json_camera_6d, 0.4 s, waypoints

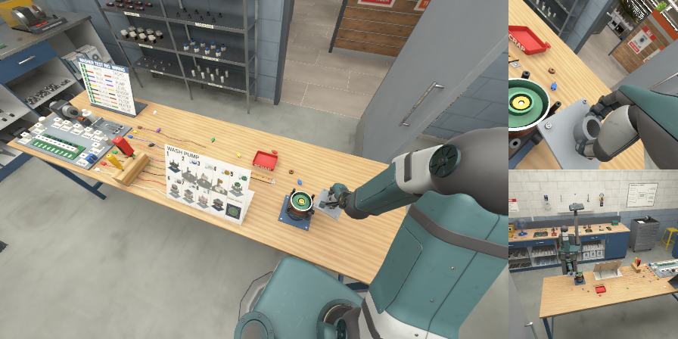R 322 130 794, 0 56 83, 30 -79 53, 35, tips 15 21 124, 24 70 126, 6 71 125. Base. Head 35 56. Camera 915, 0 -56 -83
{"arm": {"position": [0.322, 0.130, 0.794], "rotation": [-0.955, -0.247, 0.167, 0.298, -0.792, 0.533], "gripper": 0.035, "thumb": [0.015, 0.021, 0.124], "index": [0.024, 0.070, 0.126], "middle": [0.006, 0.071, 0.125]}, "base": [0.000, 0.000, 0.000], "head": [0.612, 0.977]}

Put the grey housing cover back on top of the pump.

{"arm": {"position": [0.237, 0.112, 0.802], "rotation": [-0.994, -0.094, 0.050, 0.105, -0.823, 0.558], "gripper": 0.020, "thumb": [0.016, 0.029, 0.123], "index": [0.023, 0.065, 0.125], "middle": [0.006, 0.068, 0.124]}, "base": [0.000, 0.000, 0.000], "head": [0.611, 0.976]}
